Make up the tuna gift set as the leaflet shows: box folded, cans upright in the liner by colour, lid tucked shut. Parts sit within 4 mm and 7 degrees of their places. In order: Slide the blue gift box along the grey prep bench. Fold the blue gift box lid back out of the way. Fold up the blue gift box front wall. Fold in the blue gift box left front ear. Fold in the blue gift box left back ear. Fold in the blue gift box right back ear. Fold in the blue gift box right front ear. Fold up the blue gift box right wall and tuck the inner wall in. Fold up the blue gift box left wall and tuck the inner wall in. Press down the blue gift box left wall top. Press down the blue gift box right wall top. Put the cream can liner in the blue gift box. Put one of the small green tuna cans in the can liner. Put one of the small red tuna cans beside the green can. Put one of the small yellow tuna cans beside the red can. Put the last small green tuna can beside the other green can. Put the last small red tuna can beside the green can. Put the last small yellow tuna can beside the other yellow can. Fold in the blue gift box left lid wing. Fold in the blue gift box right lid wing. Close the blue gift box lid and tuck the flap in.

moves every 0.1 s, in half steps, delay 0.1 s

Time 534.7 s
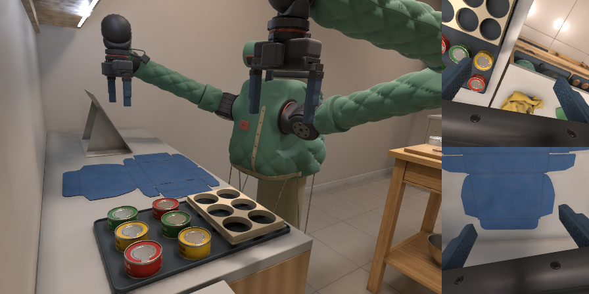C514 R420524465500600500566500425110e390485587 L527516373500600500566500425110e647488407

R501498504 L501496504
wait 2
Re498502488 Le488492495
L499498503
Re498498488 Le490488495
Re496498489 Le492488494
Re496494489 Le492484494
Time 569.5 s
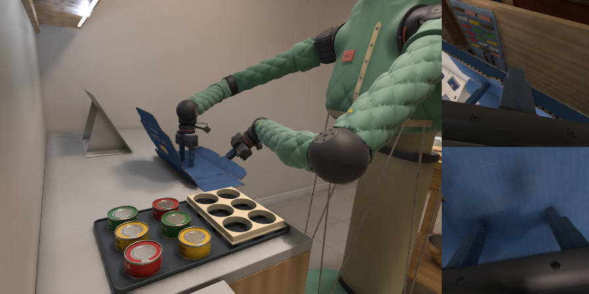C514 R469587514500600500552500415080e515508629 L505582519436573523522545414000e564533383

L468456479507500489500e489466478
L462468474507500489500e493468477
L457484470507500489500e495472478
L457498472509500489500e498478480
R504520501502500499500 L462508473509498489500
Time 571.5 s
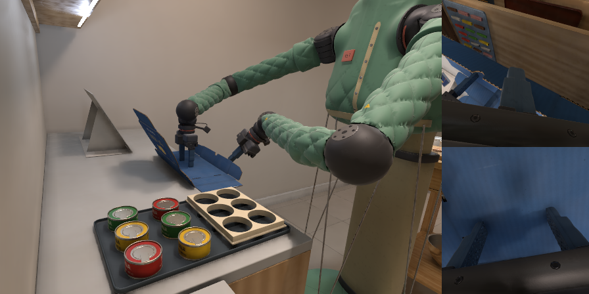C514 R468587514500600500552500415080e515508629 L517581502440577519526542413000e571530370

L554512409492494494500e552482433
L555510411492494494500e552480435
L552510416492496494500e552480439
L533506447495498497500e532486462
L511500482
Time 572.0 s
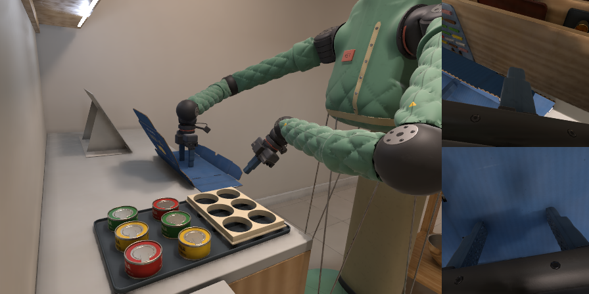C514 R468587514500600500552500414080e515508629 L528583484442581513531536412000e585526354

hold
hold
L479492482499502498500
L455484464503506495500
L443478466507504489500e491448471
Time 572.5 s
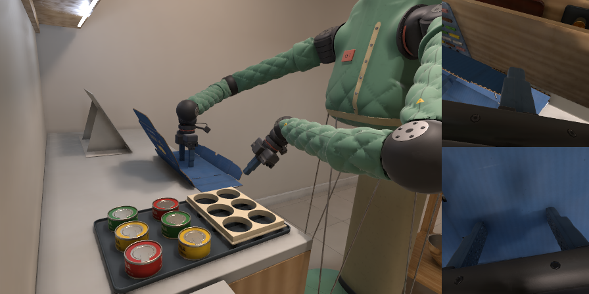C514 R468587514500600500552500415080e515508629 L523582480444582514530536412000e585522351

L440478477508502487500e478450484
L437480495510500484500e468460500
L438482510511500482500
L442488529512500479500
L447494545512500479500
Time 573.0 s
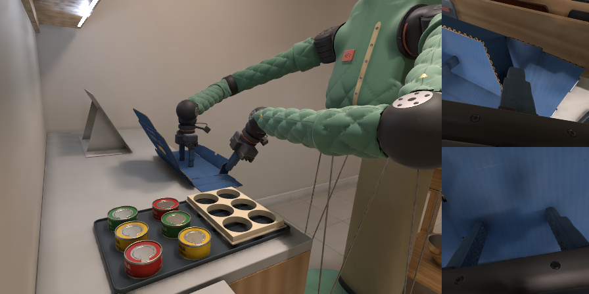C514 R468587514500600500552500415080e515508629 L505578481460588523536539415000e577513352

L460500557512500479500e447498549
L477504566512500479500e450504552
L500512570512500479500e462518550
L515516567512500479500e473526547
L517510541508500487500
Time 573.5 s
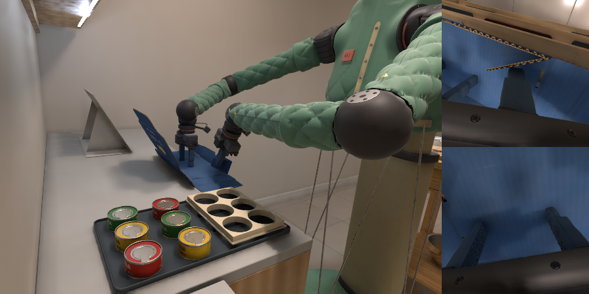C514 R468587514500600500552500415080e515508629 L502580497476592532544540419000e566515365

L507498508501500497500
L498482469495500510500
L493462441491500518500
L500442441491500518500e515462457
L503430451492500515500e510456461
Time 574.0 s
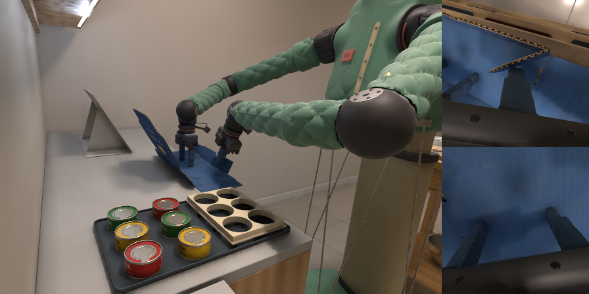C514 R468587514500600500552500415080e515508629 L502572489467590528540540417000e568511359

L483448447499500509500e515462463
L457476434504502501500e524472463
L441500422506502498500e528480463
L438508419508500499500e527484468
L439512421508500499500e525488473
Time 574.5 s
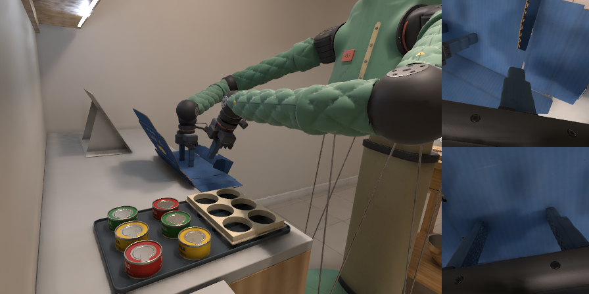C514 R468587514500600500552500415080e515508629 L490568472466589531539543419000e575503349

L438512419508500499500e520490479
L439512421508502499500e516492484
L440514421508502499500e513496487
L451526434506500500500
L466542454504500501500
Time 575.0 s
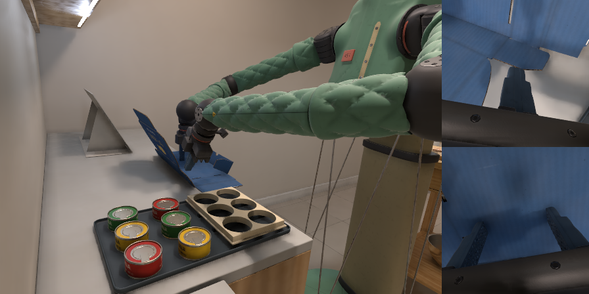C514 R468587514500600500552500415080e515508629 L474574452468587538538549422000e580501344

L487556479
L507558502499500503500
L532526519494498506500e501516508
L549488528489498510500
L549466534488500514500
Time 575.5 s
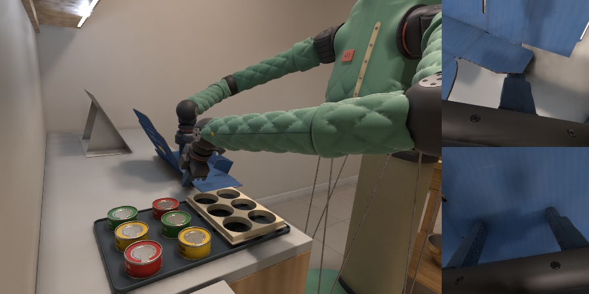C514 R468587514500600500552500415080e515507629 L477582452464586535537548420000e582506344

L545470546488500514500
L530476560487498513500
L513480567487498511500e458514539
L498486570487498511500e447514551
L485492570488498508500e441516559
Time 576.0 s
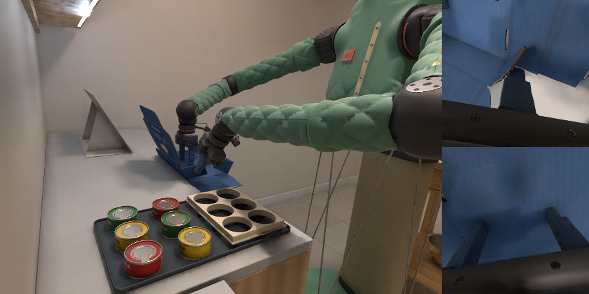C514 R468587514500600500552500415080e515508629 L483576470453585523532541415000e577509350

L470502562489498504500e441516564
L458510552490498501500e441512565
L446518534492498501500e446508562
L443522519494498500500e456506552
L464512505496498501500
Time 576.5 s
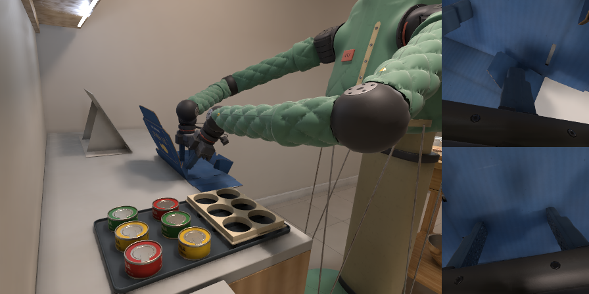C514 R468587514500600500552500415080e515508629 L469581480452586515534535413000e563511365

L494498500
L523484493503500501500
L540470487506502500500
L541460478506502500500
L531452473506502500500
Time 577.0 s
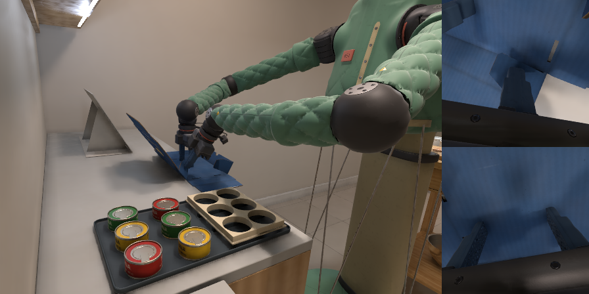C514 R468587514500600500552500415080e515508629 L475576477451586518533537413000e567510361

L518442479e510470472
L509438489e498464482
L506458498
L504484499
hold
